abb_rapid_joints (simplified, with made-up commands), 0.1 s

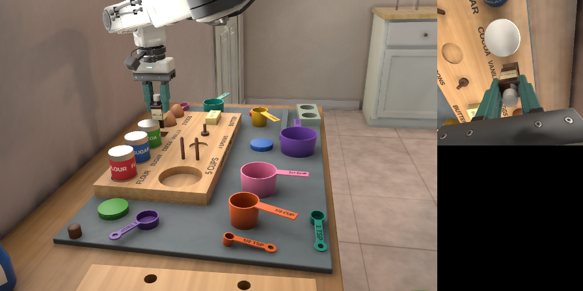R joints -32 72 96 73 -75 -80 47, 861 -89 120, -1 0 -100, 100 0 -1, 31. Torso joints 527. Base. Camera 502 810 436, 20 -89 -41, -98 -20 -4
MoveAbsJ [-31.7,72.5,95.9,73.0,-75.0,-80.0,46.6], v10, fine, tool0;
g_MoveTo 31.0;
Set_torso [527.2];
Set_base [0.0,0.0,0.0];

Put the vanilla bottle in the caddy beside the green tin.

MoveAbsJ [-31.5,71.7,95.9,72.2,-74.3,-79.1,46.6], v80, fine, tool0;
g_MoveTo 29.0;
